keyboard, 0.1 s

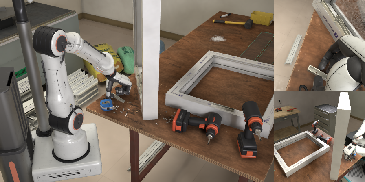R -134 975 1494, -17 99 -1, 72 13 68, 7, tips 24 46 154, 25 87 157, 9 62 106, -14 57 94, -30 55 84. Camera 975, -1 53 85, 100 1 0

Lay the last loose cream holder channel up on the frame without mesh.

> x4 thumb 0 1 0 index 1 -2 0
